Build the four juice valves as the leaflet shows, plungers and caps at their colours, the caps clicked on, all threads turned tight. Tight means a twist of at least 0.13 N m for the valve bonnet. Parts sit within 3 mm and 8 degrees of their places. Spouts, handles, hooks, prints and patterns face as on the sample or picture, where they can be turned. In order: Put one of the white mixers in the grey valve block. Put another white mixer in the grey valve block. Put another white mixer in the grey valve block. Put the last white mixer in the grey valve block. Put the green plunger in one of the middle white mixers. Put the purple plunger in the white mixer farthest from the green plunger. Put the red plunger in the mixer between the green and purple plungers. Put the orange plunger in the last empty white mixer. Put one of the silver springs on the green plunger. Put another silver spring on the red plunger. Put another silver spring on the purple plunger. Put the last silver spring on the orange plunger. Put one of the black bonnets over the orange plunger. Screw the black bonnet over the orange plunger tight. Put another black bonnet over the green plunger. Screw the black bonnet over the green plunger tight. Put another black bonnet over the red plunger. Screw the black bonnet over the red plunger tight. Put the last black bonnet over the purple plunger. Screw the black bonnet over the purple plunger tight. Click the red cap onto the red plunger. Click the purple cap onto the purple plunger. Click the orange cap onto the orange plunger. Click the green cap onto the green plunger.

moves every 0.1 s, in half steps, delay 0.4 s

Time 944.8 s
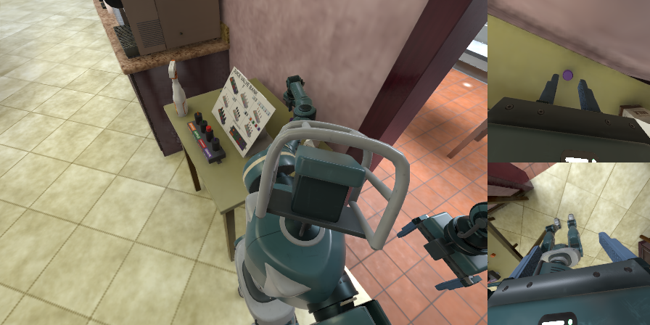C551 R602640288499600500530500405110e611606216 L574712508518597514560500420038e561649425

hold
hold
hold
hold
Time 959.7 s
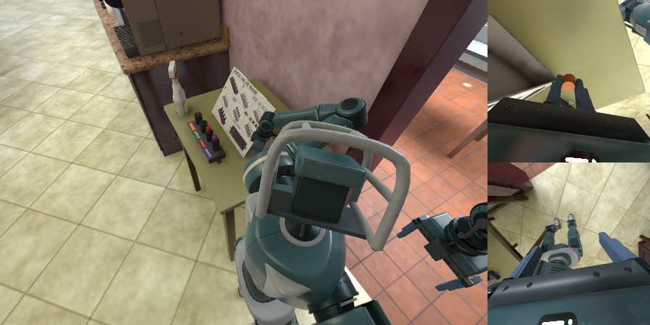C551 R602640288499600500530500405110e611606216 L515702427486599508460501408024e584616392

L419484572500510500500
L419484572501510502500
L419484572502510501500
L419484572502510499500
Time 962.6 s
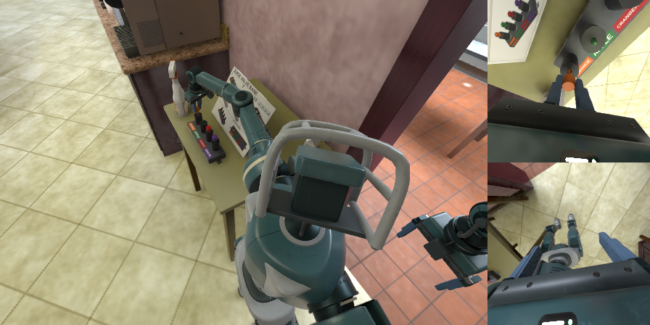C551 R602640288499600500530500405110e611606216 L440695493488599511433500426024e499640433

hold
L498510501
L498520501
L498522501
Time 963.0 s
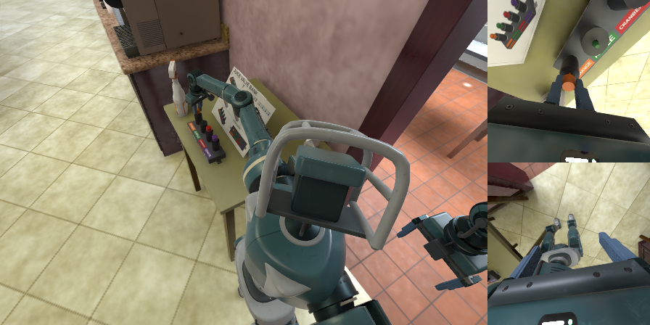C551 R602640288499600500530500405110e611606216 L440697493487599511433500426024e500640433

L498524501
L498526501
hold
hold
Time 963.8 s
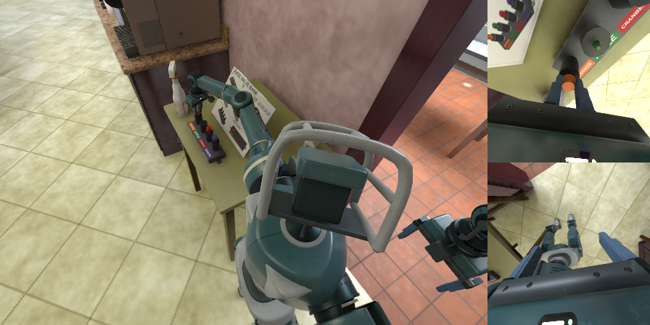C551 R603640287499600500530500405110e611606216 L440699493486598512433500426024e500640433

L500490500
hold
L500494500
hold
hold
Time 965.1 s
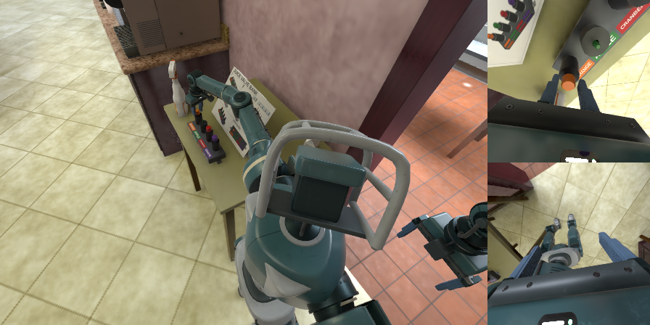C551 R602640288499600500530500405110e611606216 L440698493488599511433500426036e499641433

L514464492500496500500
L539458476499488498500
L565466458501480496500
L582480446500476494500
L588492440498474492500
L587498436496474493500
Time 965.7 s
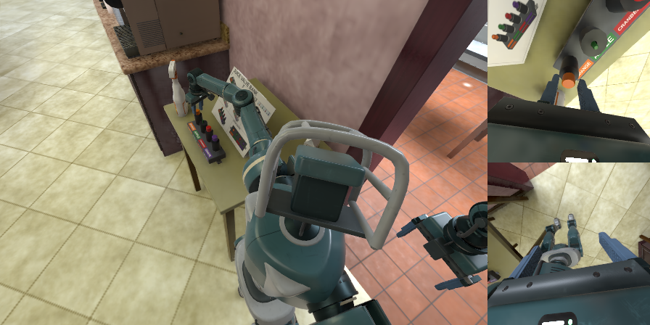C551 R602640288499600500530500405110e611606216 L441695493488599511434500425036e502638434

L584498433496478495500
L581498430498480494500
L578496426499482496500
L573496424497486497500
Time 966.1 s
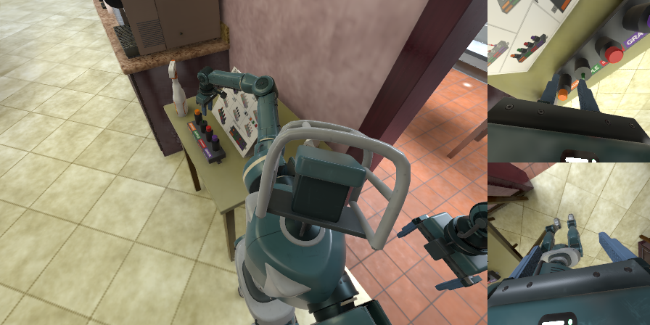C551 R602640288499600500530500405110e611606216 L458689482490599510448503415036e523623433

L571496422497488497500
L570496420499488496500
L568494419499488496500
L570496420497490497500
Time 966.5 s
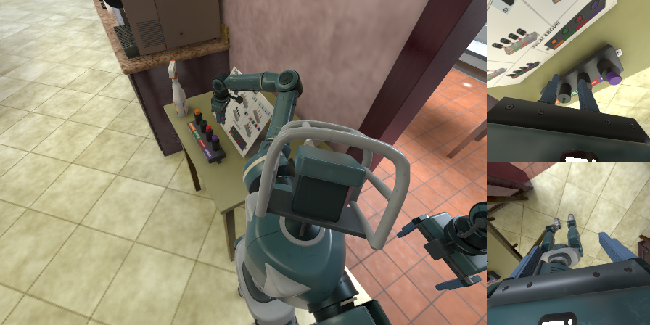C551 R602640288499600500530500405110e611606216 L476689467493599508461504408036e542615426

L574502426497490497500
L580508432499488498500
L584512439499486496500
L589518448497486497500
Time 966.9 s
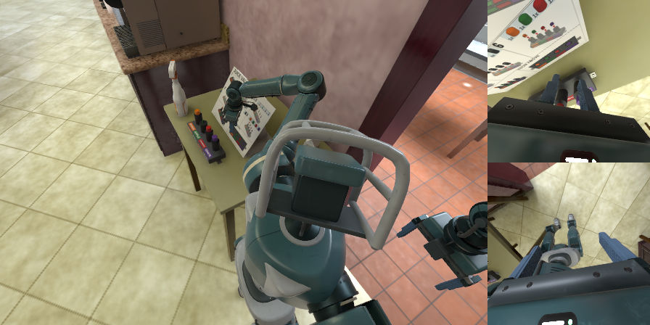C551 R602640288499600500530500405110e611606216 L491688449494600507470505405036e559609415

L594524459497484497500
L595528469497484497500
L596532478499484496500
L596538486498482494500
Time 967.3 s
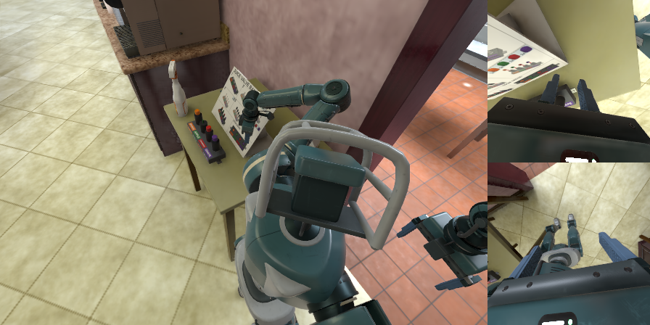C551 R602640288499600500530500405110e611606216 L508689434496600505478504403036e574609400

L596542492498482494500
L593544495497484497500
L589546496497484497500
L580552497499486496500e513528467
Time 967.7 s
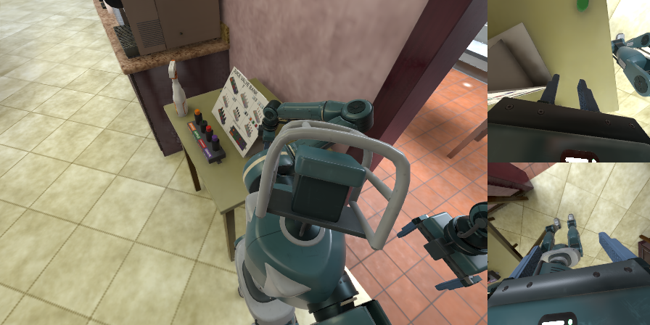C551 R602640288499600500530500405110e611606216 L532696426498600503492503400036e590617379

L568556496499488496500
L544550499499492496500
L521538500499496498500
L508520500
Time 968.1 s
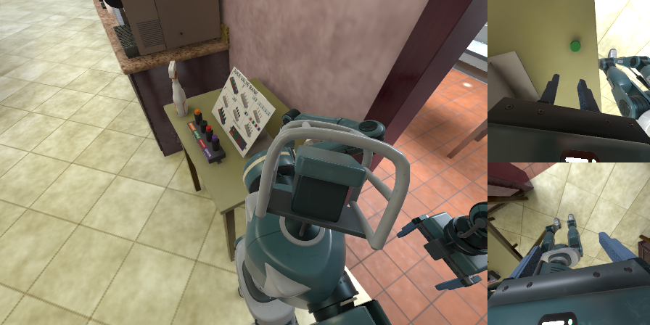C551 R602640288499600500530500405110e611606216 L553707425500600501504501400036e594625368

L502506501
hold
hold
hold
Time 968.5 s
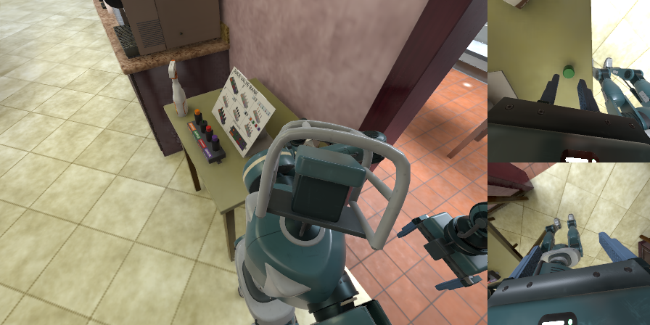C551 R602640288499600500530500405110e611606216 L561716424501600500509500400036e596629367

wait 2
L500510500
L502522501
L502530501
L501532502
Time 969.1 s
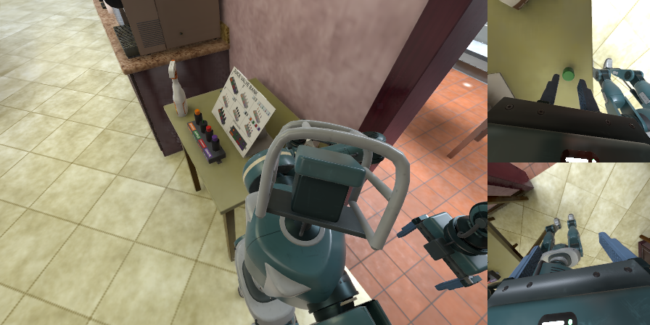C551 R602640288499600500530500405110e611606216 L561717425501600500509500400036e596630367

L501528502
L500522500
L500512500
L500504500
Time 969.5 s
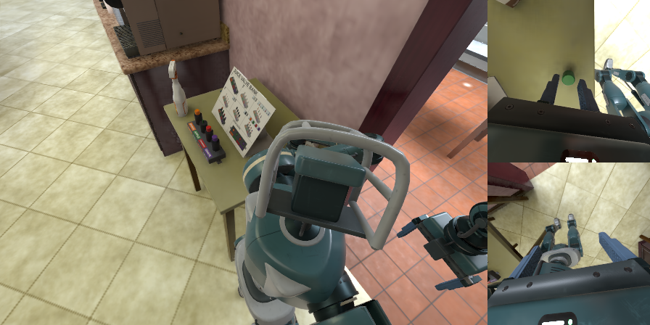C551 R602640288499600500530500405110e611606216 L562722425501600500509500400036e596632368

hold
L500500500500500500484
hold
hold
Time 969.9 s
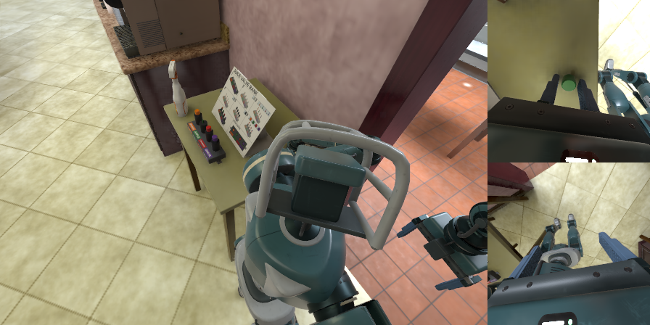C551 R602640288499600500530500405110e611606216 L562726425501600500509500400036e597636369

hold
hold
L500500500500500500493
L500500500500500500504
hold
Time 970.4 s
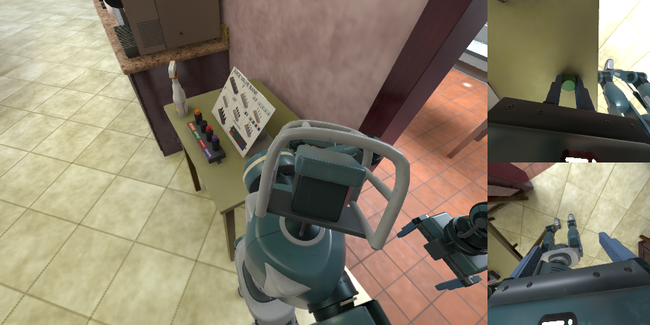C551 R602640288499600500530500405110e611606216 L562726425501600500509500400025e597636369

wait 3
L498482501
L492460500
L472440498
L453428495
L438422496
L430422498e480446523
L427426499e476446530
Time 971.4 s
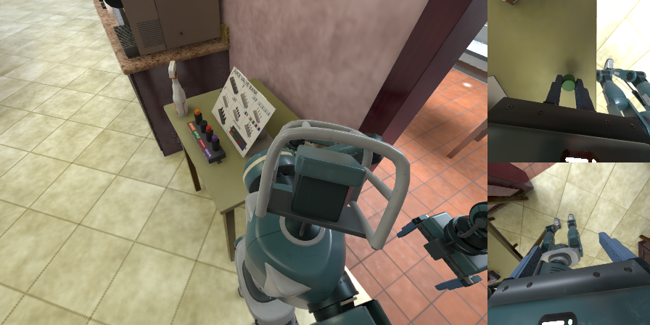C551 R602640288499600500530500405110e611606216 L559718425501600500509500400025e596631369

L423430502e474452537
L420436512e469458551
L415446521e463462565
L411456531e454468576
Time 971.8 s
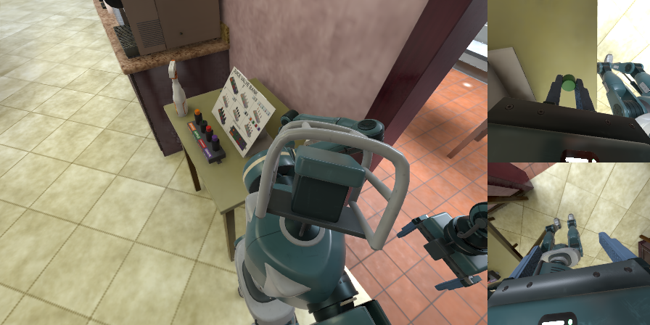C551 R602640288499600500530500405110e611606216 L544701424502600500509500400025e591619374

L411464537e447474581
L408472542e439480581
L408480549
L409486552
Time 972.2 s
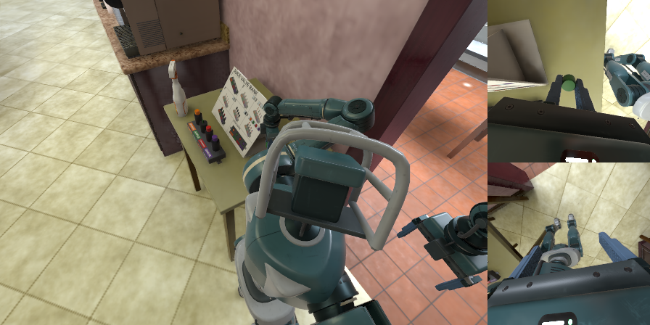C551 R602640288499600500530500405110e611606216 L527689428502600500510500400025e586612383

L412490556
L413496558
L413498558
L413498558
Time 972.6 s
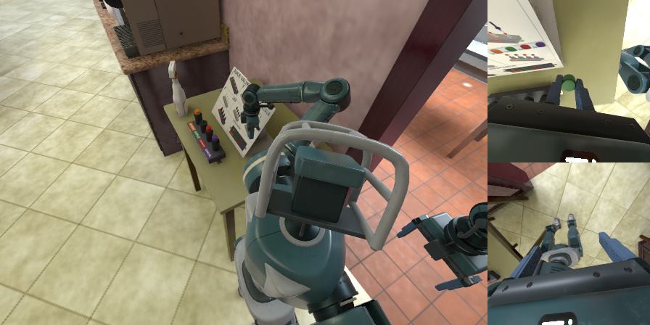C551 R602640288499600500530500405110e611606216 L507684437501600500510500400025e572608402

L413498559
L414500561
L414500561
L416502561
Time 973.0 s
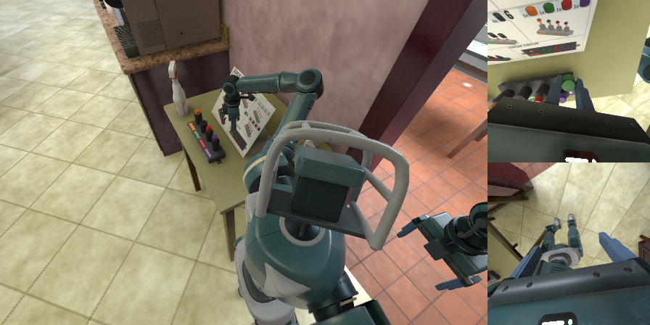C551 R602640288499600500530500405110e611606216 L485682451501600499510499400025e550610420

L417504563
L420510562
L427518557
L450524542
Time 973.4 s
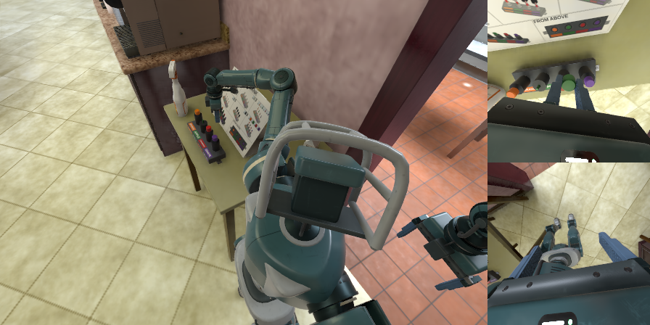C551 R602640288499600500530500405110e611606216 L465683464501600499510499400025e530616429

L474524525
L491514511
hold
hold
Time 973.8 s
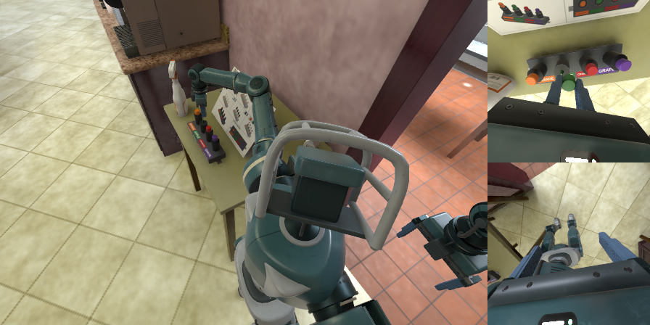C551 R602640288499600500530500405110e611606216 L450687475501600499509498400025e511627433

hold
hold
hold
hold
L501512502
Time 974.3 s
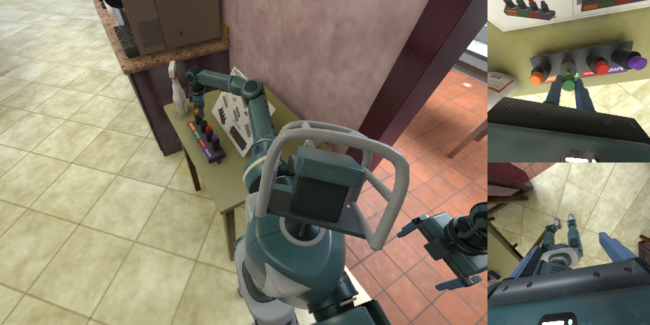C551 R602640288499600500530500405110e611606216 L449689477500600500510499400025e510628433

L501524502
L501532502
L500532500
L500526500
L500518500
hold
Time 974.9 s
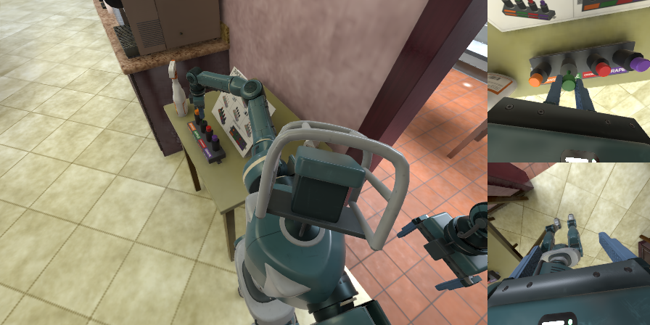C551 R602640288499600500530500405110e611606216 L449691477501600500510499400025e509629434

hold
L500500500
hold
L500502500
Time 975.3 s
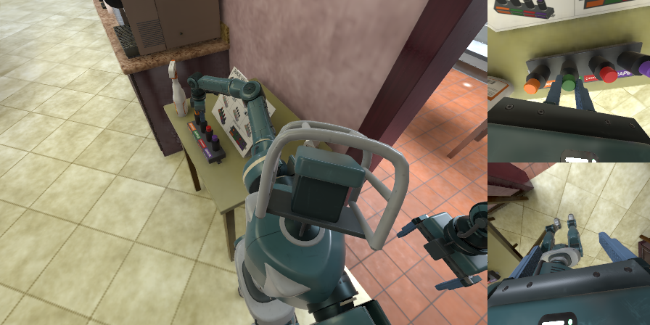C551 R602640288499600500530500405110e611606216 L449697477500600500510500400025e509630434

L499510498
L499520498
L500522500
L500526500
hold
L500528500
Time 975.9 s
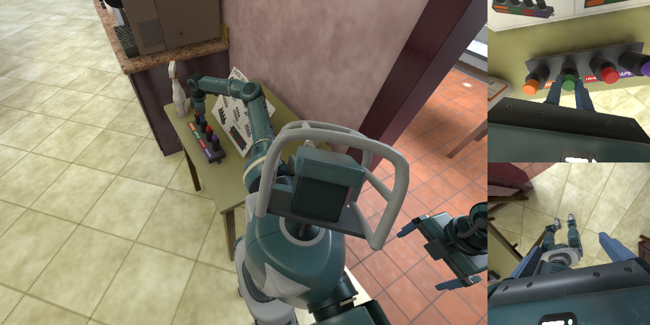C551 R602640288499600500530500405110e611606216 L449698477501600500510500400025e509631434

hold
hold
L498516501
L500508500
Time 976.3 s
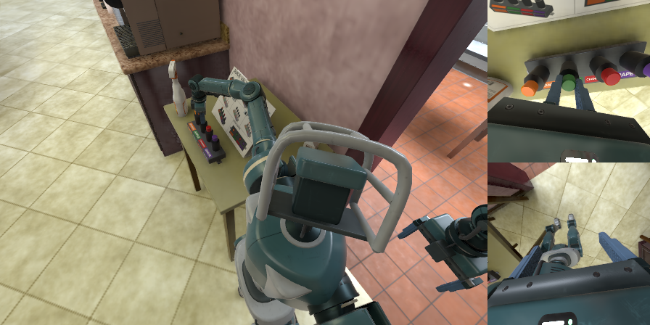C551 R603640287499600500530500405110e611606216 L449699477499600500509500400025e509631434

L500498500
L500492500
L500490500
hold
hold
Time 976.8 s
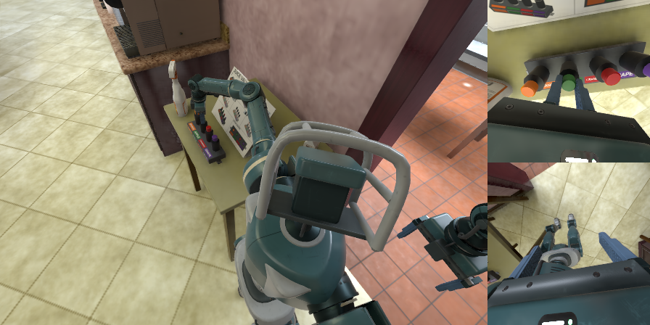C551 R602640288499600500530500405110e611606216 L449699477500600500509500400025e509631434

L500500500
L500504500500500500511
hold
hold
L500502500
